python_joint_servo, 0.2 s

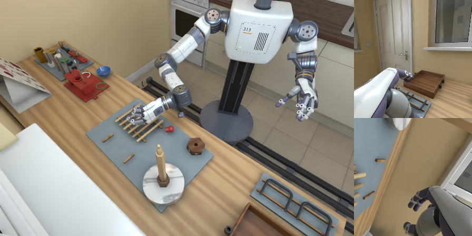R joints 56 37 -47 85 -18 -92 -7, 673 -453 189, -5 -97 -25, 100 -5 -1, 32, tips 15 23 124, 24 70 125, 6 70 125, -10 40 66, -22 39 60. L joints 32 21 -17 136 8 -88 65, 554 149 258, 60 -44 -67, -79 -44 -42, 96, tips 15 12 123, 23 -106 124, 6 -106 125, -10 -40 66, -21 -39 60. Torso joints 604. Base. Camera 1155 -135 850, -60 -16 -78, -26 97 0
right.servo_j([0.974, 0.648, -0.827, 1.476, -0.308, -1.598, -0.117])
right.gripper.move(0.032)
right.move_thumb(0.015, 0.023, 0.124)
right.move_index(0.024, 0.070, 0.125)
right.move_middle(0.006, 0.070, 0.125)
right.move_ring(-0.010, 0.040, 0.066)
right.move_little(-0.022, 0.039, 0.060)
left.servo_j([0.558, 0.370, -0.295, 2.377, 0.138, -1.540, 1.134])
left.gripper.move(0.096)
left.move_thumb(0.015, 0.012, 0.123)
left.move_index(0.023, -0.106, 0.124)
left.move_middle(0.006, -0.106, 0.125)
left.move_ring(-0.010, -0.040, 0.066)
left.move_little(-0.021, -0.039, 0.060)
torso.move(0.604)
base.move(0.000, 0.000, 0.000)

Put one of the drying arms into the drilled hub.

right.servo_j([0.975, 0.647, -0.828, 1.477, -0.309, -1.601, -0.118])
right.gripper.move(0.031)
right.move_ring(-0.010, 0.040, 0.065)
right.move_little(-0.021, 0.039, 0.060)
left.servo_j([0.557, 0.371, -0.293, 2.379, 0.140, -1.540, 1.134])
left.move_middle(0.005, -0.106, 0.125)
left.move_little(-0.021, -0.038, 0.060)
base.move(-0.004, -0.008, -0.107)
